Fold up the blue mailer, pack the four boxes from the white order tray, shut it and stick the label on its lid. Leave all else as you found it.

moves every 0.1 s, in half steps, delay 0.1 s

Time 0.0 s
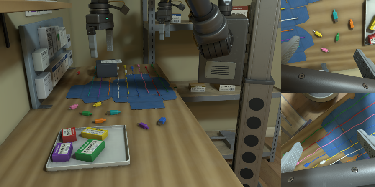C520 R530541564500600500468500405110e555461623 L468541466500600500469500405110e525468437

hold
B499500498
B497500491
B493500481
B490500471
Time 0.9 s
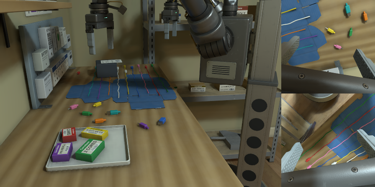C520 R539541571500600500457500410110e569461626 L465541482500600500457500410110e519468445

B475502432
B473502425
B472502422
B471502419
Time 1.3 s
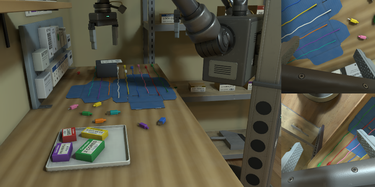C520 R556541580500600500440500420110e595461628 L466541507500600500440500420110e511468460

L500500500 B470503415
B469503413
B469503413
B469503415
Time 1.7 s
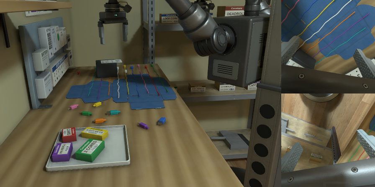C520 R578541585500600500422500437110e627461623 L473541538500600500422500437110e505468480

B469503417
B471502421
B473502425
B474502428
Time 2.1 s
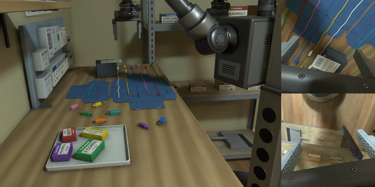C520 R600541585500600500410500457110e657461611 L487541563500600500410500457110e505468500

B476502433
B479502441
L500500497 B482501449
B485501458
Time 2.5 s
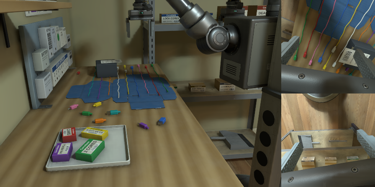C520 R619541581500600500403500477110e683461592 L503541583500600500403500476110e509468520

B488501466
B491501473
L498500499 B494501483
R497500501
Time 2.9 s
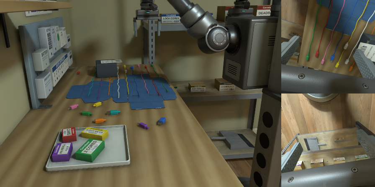C520 R625541579500600500401500484110e689461586 L510541589500600500401500484110e511468525

R497500501 L497500498 B500501503
B501501511
B501501519
B501501527
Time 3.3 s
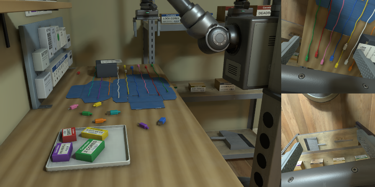C520 R623541579500600500402500482110e687461586 L508541585500600500402500481110e510468522

R499498497 L499500497 B501501536
B501501544
B501501550
B501501556
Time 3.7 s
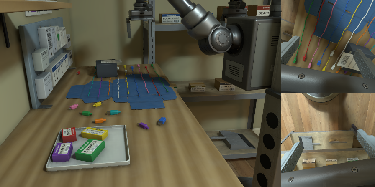C520 R615541577500600500404500472110e680461590 L500541572500600500404500472110e509468511

R500500500 L501498498 B501501563
L501498499 B502501569
L500500497 B502501573
B502501578
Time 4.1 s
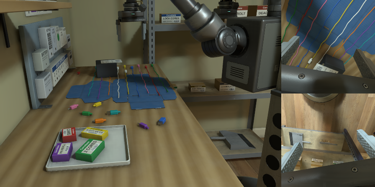C520 R602541572500600500411500455110e664461596 L489541545500600500411500455110e509468489

L499500498 B501501580
B501501584
B501501586
B502501588
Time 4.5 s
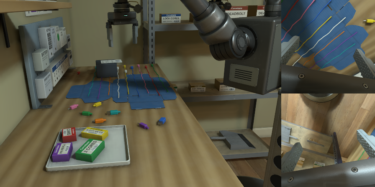C520 R584541560500600500426500433110e635461600 L482541505500600500426500433110e518468452

B502501589
B502501589
L502500499 B501501588
B501501585
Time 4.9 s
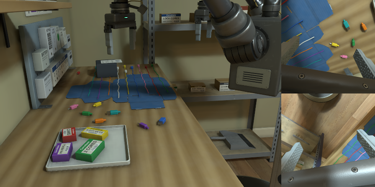C520 R572541547500600500442500418110e616461598 L485541471500600500443500418110e529468430

R502500500 B501501584
B501501581
B501502577
B501502572
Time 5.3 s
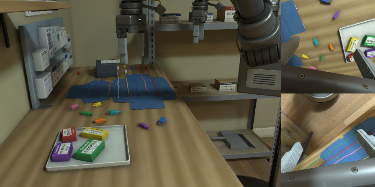C520 R563541530500600500463500407110e594461590 L496541436500600500463500407110e549468407

B501502567
B501502560
B500502555
L500500502 B500502548
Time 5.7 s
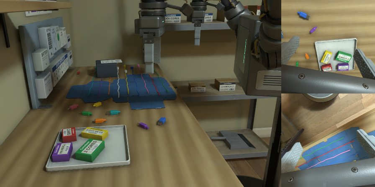C520 R559541516500600500481500402110e577461580 L511541411500600500481500402110e569468392

L500500502 B500502540
L499498504 B500502534
R499500502 B499502525
B499502518
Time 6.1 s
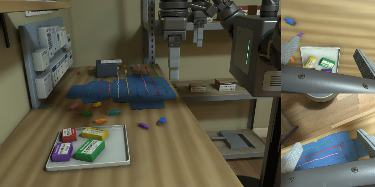C520 R558541507500600500492500400110e568461572 L521541398500600500492500400110e582468384

R501500504 L499500504 B499502510
hold
hold
hold
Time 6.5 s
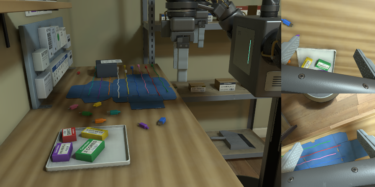C520 R558541506500600500494500400110e566461570 L524541396500600500495500400110e586468383

hold
B500500500
R500496500 L500496500
R500484500e500484500 L500484500e500484500
R499468502e500468500 L500468500e500468500
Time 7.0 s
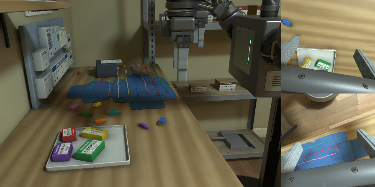C520 R558541506500600500494500400110e566461570 L524541395500600500495500400110e586468383

R502452501e502454501 L502450501e500454500
R502442501e506450500 L502442501e502448507
R500444500e506450500 L499444502e501450504
R500452500e502452501 L499452502e499452502
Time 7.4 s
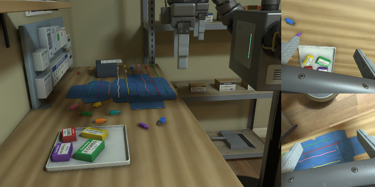C520 R558531506500600500494500400110e567451570 L524531395500600500495500400110e586457384

R499456502e498454499 L500456500e499456497
R500456500e498454499 L500456500e501454498
R500454500e500454500 L500454500e500454500
R502454501e500454500 L500454500e500454500
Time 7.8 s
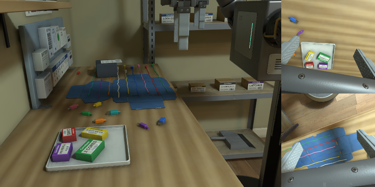C520 R558523506500600500494500400110e567444570 L524523396500600500495500400110e586451384

R502454501e500454500 L500454500e500454500
R500462500e494458500 L500462500e499458496
R500476500e490468498 L500476500e498468493
hold
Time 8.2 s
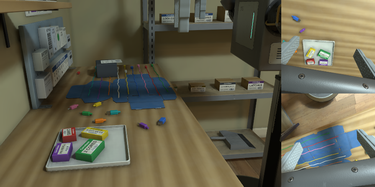C520 R558513506500600500494500400110e566433570 L524513396500600500495500400110e586440383

hold
hold
hold
hold
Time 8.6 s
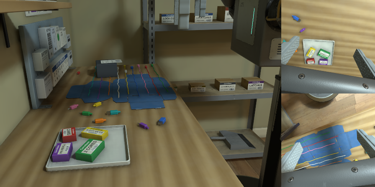C520 R558513506500600500494500400110e566433570 L524513395500600500495500400110e586440383

R488516515497542503500 L490528533523506523500
R477532528494584506500 L481558565546512549500
R472544537493612508500 L476576585564518565500
R473542533493612508500 L476570585565518568500
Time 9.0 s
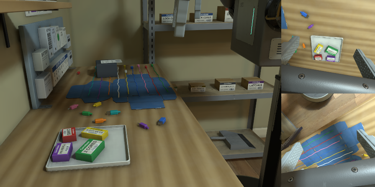C520 R555517510497600498460497408110e561437575 L521520404481596519488517402110e595459363

R471544539493614508500e477524530 L476568589567518569500
R470544542492614505500e480522527 L478564596565518566500
R471544545492612505500 L476560602559522562500
R473540539492608505500 L477554598548524556495
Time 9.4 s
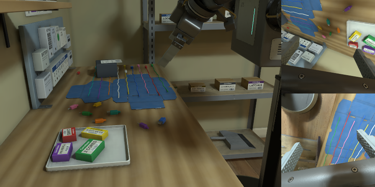C520 R550526517490600498408490462110e556442581 L517533420451564559462546419110e604507347

R480534533492586504500 L482542579532520541500
R486522522495560502500 L489526560518514528500
R489516517496546501500 L491518543508512518500e467388503
R492516516496542501500 L493516538505510515500e447368513
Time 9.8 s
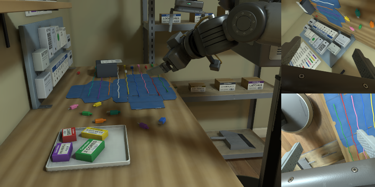C520 R546531522487599499401488511110e554445583 L514541434447539575442548434105e604514347

R491516518495542502500 L492520540506512513495e429402521
R486522522495556502500 L485524552503516516500e406428532
R480528525491574501500 L481530570496522518500e374436550
R478536530489590500500 L476534589488526517494
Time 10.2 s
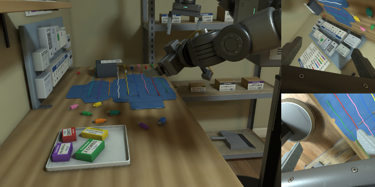C520 R544536526486599500413488547110e551449586 L512545443451531582431543442100e585490353

R475542540485602499500e483530530 L473534603480530514500
R474544542485608499494 L470534608471532509494
R475544540484610496500 L470530608462532505500
R477544541485610495485 L470528606453532502493
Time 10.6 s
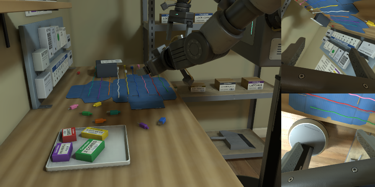C520 R540543533487599500455494589110e549453591 L508551461463537585418531451088e564483366

R477546541483612494500 L467526605446532502500e404432636
R478544539484604492487 L467524597447528500493e424456623
R480536533486588493500 L473520582453524500500e441496587
R483528524488574491500 L479514565462520499500e449538552
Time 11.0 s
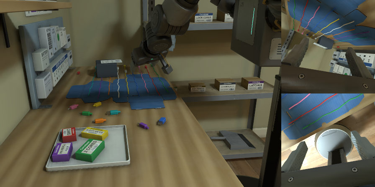C520 R535552541491600498527505596082e545463600 L501557481480564574408515463074e545471391

R487524519489564494500 L484508543470514500500e458564521
R492518510491542495500 L491504520e476548508
R496508505496518499500 L496500505494502500500e491520501
hold
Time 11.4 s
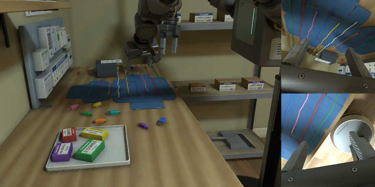C520 R532557545494600493566509574082e545470607 L498559491487578561405508470074e536480398

R502498501
hold
hold
L500500500
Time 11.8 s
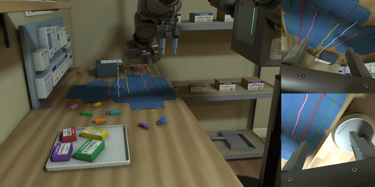C520 R532557545493600493566509574082e545470607 L498559491487578561405508470074e536480398

L501498498
L498496489499498502500
L492490474497498503500
L488484457494496506500
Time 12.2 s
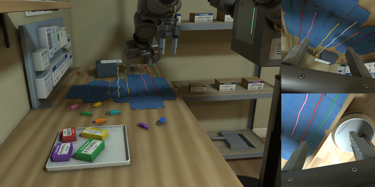C520 R532557545493600493566509574082e545470607 L498559491487578561405508470074e537479398

L484478445493494508500
L481472429493490508500e537464469
L482468415490488509500e543462462
L483460405490486511500e554458456
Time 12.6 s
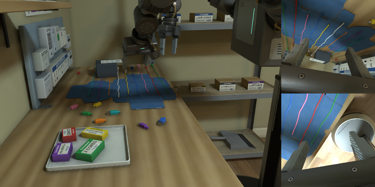C520 R532557545493600493566509574082e545470607 L495555481481580557406502466074e542475393

L485456393490486511500e561464450
L489452383490484511500e571466445
L497450378490482509500e579470441
L506450377492482510500e586476439
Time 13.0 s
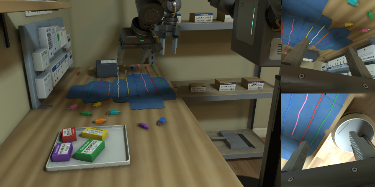C520 R532557545493600493566509574082e545470607 L491547460470582549410493457074e553468383

L514450373494482511500e593482436
L525456377497482509500e597492437
L533462384499482508500e599506438
L540470393502482507500e600520440
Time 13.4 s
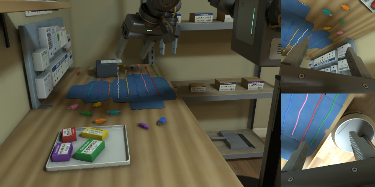C520 R532557545493600493566509574082e545470607 L494537436458581542417485447074e571464370

L545478406504484506500e598534442
L550488420507486505500e592548444
L552498438509490503500e585560448
L552506457513494505500e576570455
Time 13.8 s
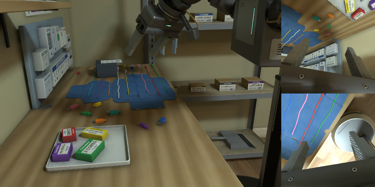C520 R532557545493600493566509574082e545470607 L503532415450577540424483437074e595474355

L547514476513500505500e561582460
L542518496516504504500e546588468
L538520514516508504500e530594475
L533520531516512504500e518592481
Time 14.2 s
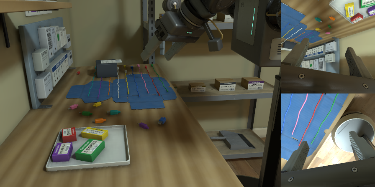C520 R532557545493600493566509574082e545470607 L512535411448571547425487435074e605491348

L530520547516516504500e502590488
L524516558515520505500e486586493
L519512566512522507500e477584500
L517508570511524506500e468576506
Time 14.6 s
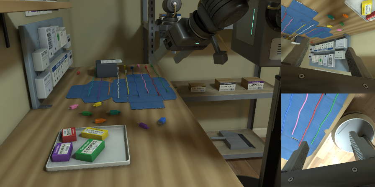C520 R532557545493600493566509574082e545470607 L517538419451564558419491442074e604504347

L516502574508524507500e458570510
L515500576507526509500e450560514
L516498574505526508500e450550516
L515496569504526508500e449540518
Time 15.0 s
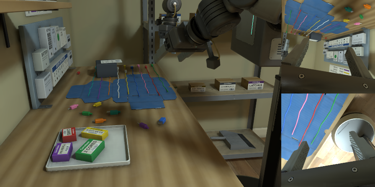C520 R532557545493600494566509574082e545470607 L521539433458558570411490455074e597519348

L516492563502524507500e449530518
L514492556501520509500e453526519
L514492550499518508500e458518517
L512494543500516506500e465512515
